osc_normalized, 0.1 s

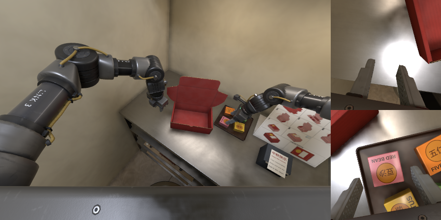R 539 -400 925, 18 25 -95, 80 -60 0, 74. L 564 38 1001, 13 -2 -99, -67 -74 -7, 34. Base. Head 0 54. Camera 123 -1 1593, 58 0 -81, 0 -100 0

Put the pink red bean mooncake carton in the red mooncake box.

[-0.001, 0.003, -0.048, 0.000, 0.000, 0.000, -0.35, 0.000, 0.000, 0.000, 0.000, 0.000, 0.000, 0.38, 0.000, 0.000, 0.000, 0.000, 0.000]
